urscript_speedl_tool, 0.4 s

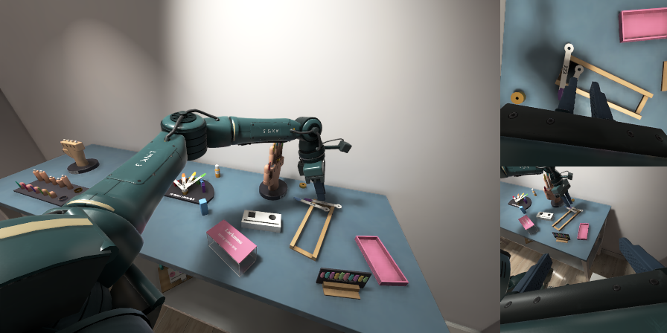R 378 85 -43, -13 56 82, 97 -12 23, 110. L 216 358 439, 33 93 -13, -35 0 -94, 22. Base. Head 35 31. Camera 440, 0 51 86, 100 0 0

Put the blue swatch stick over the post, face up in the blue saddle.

speedl(in_tool([0.000, 0.000, 0.000, 0.00, 0.00, 0.00]), a=5) # right
rq_move(0) # right
speedl(in_tool([0.004, -0.024, 0.062, -0.14, -0.01, 0.37]), a=5) # left
rq_move(204) # left
set_base([0.000, 0.000, 0.000])
set_head([0.00, 0.00])
